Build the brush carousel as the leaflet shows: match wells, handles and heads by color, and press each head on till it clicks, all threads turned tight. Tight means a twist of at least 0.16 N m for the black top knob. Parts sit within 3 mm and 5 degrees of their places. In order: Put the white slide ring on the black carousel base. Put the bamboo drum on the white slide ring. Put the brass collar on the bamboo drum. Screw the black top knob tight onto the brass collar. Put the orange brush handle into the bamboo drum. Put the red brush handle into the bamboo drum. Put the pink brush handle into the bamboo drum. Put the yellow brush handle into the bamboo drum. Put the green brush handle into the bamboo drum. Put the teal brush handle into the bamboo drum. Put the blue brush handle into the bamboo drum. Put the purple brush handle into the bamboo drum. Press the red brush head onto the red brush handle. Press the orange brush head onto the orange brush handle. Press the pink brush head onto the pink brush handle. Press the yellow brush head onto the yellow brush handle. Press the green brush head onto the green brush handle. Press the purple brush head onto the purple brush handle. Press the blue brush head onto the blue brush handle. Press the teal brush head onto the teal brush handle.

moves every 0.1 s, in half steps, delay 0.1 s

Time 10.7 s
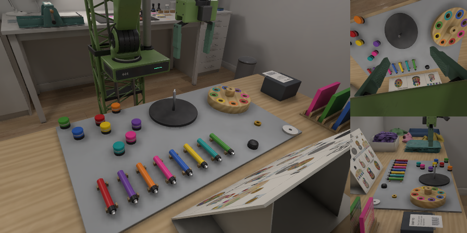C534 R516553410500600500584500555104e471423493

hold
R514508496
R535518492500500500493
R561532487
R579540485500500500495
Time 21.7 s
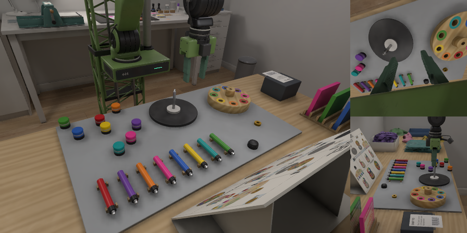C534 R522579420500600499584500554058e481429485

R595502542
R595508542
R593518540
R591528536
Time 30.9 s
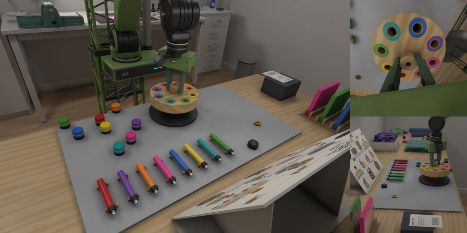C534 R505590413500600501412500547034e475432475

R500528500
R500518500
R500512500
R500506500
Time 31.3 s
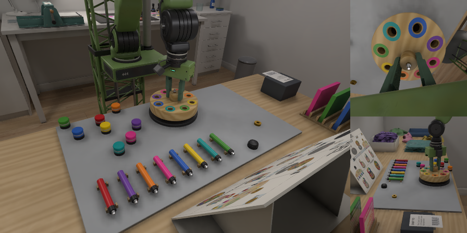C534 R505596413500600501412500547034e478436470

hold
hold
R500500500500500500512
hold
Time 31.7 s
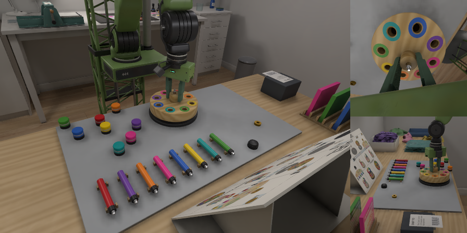C534 R505597413500600501412500547034e478436469

hold
hold
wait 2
R500478502
R500456500
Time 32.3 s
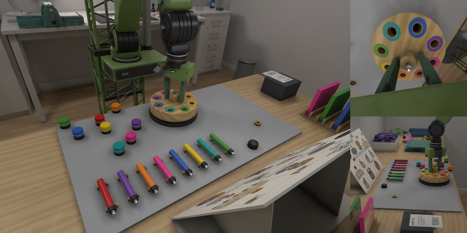C534 R505597413500600501412500547046e478436469

R502442500
R512444497
R542462493
R573486488
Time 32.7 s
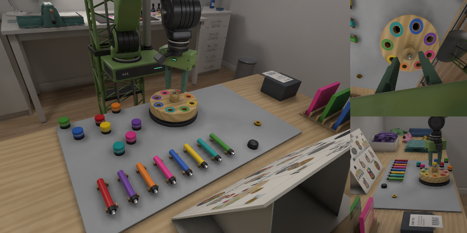C534 R506587413500600501412500547046e475431477

R593510483
R597520483500500500497
R599528483
R599528485
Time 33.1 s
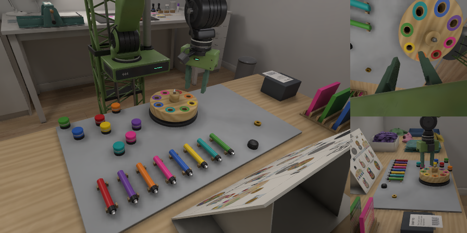C534 R525586409500600501411499546046e486436474

R597524485
R597526483
R597526483498498498500
R599526483
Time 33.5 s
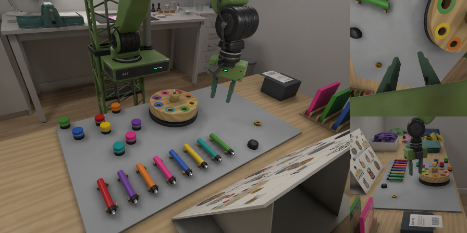C534 R547592406500600501411499547043e500444469

R599526483
R597528483500500500500
R589526486
R577526487
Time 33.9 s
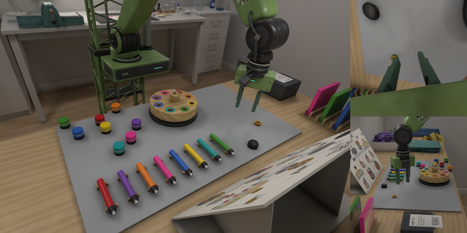C534 R569598402499600500411499546043e514454465

R547526493
R520526496
R506514497
R502508500
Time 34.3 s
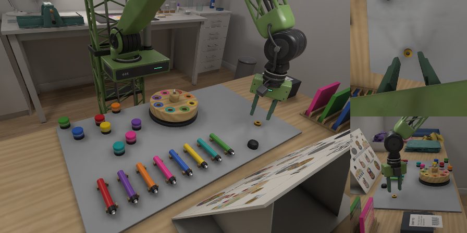C534 R580603400499600500411499546043e523462462

hold
hold
R500500500
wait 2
R500516500500500500494
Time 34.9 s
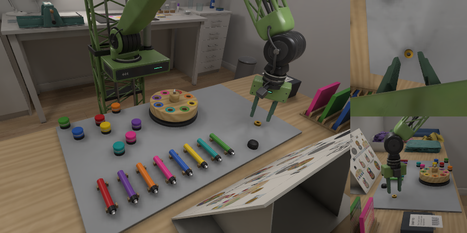C534 R581604400500600500411500546043e523462462

R500530500500500500491
R500536500
R500528500
R500516500
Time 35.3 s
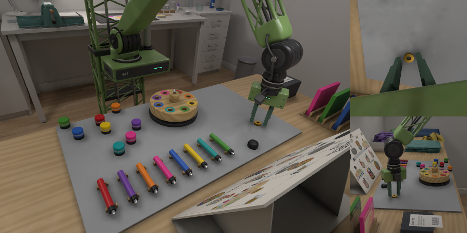C534 R581610400500600500411500546034e525465460

hold
hold
R500500500500500500466
hold
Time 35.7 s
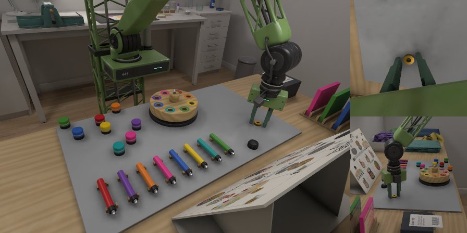C534 R581612400500600500411500546034e525466459

hold
hold
hold
hold
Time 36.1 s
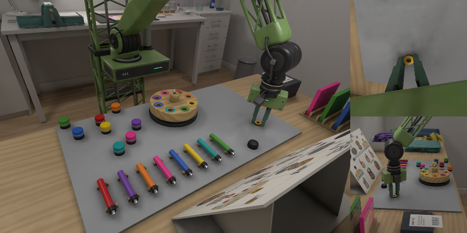C534 R581612400500600500411500546021e525466459

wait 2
R494480501
R482458502
R453452507
R423462513
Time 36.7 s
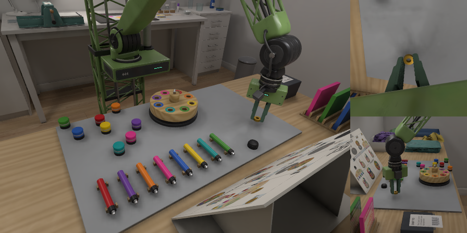C534 R577606401500600500411500546021e523463461

R409464514
R407462517
R405464517
R405462517
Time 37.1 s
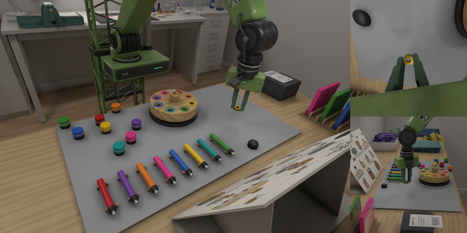C534 R557598404500600500411500546021e510452465

R405462515
R405464515
R405464515
R405462515
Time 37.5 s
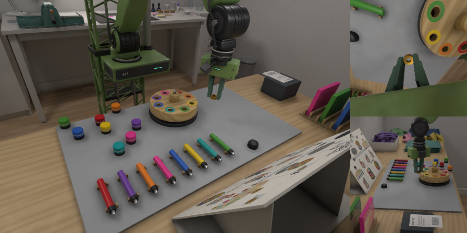C534 R539591407500600500411500546021e495441471

R405462517
R407464517
R413466514
R423472511
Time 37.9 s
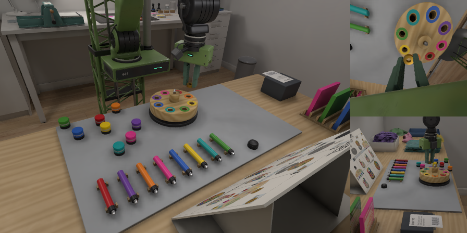C534 R518582411500600500411500546021e480432478

R449490508
R474508505
R490512501
R496504500
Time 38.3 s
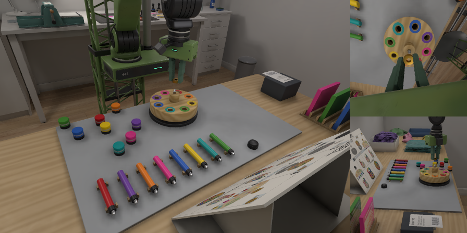C534 R505580413500600500411500546021e473429481

hold
hold
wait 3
R500518500
R500534500
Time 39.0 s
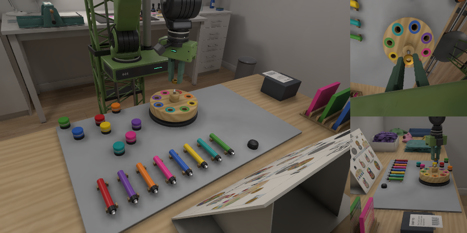C534 R505581413500600500411500546021e473429480

R500534500
R500524500498500500500
R500518500
R500518500
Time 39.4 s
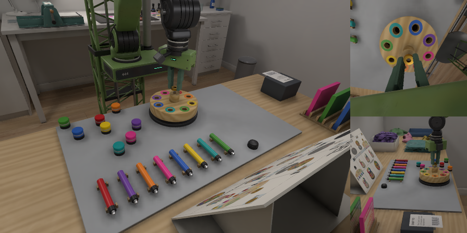C534 R505588413500600499411500546021e475432476

R500518500
R500516500
R500508500
hold
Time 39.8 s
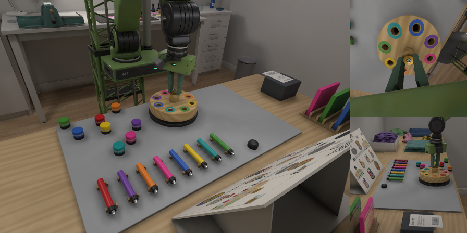C534 R505591413500600499411500546021e476434473

hold
R500502500500500500512
hold
hold
hold
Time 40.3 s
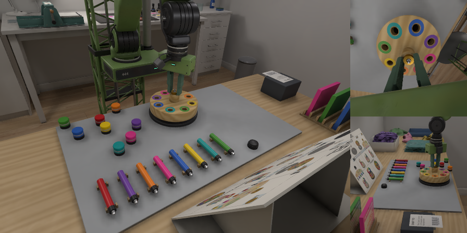C534 R505591413500600499411500546030e476434473

hold
hold
R500478500
R504460496500498500500
R526462483500492500500
